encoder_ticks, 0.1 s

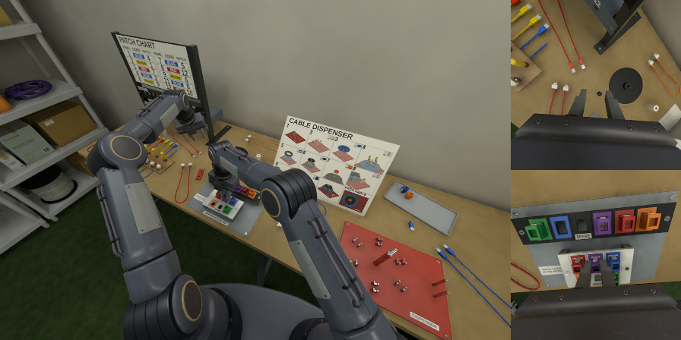R joints -47 79 -5 43 -5 74 63, 462 238 54, -9 2 -100, -26 -96 0, 16. L joints 27 48 28 47 -38 66 21, 671 425 168, 34 0 -94, 45 -88 16, 34. Torso joints 538. Base. Camera 50 20 692, 67 15 -73, 22 -97 0
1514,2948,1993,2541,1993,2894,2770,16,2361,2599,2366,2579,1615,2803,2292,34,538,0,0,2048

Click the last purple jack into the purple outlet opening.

1517,2959,1993,2539,1993,2887,2769,0,2360,2600,2366,2574,1615,2806,2291,34,538,0,0,2048
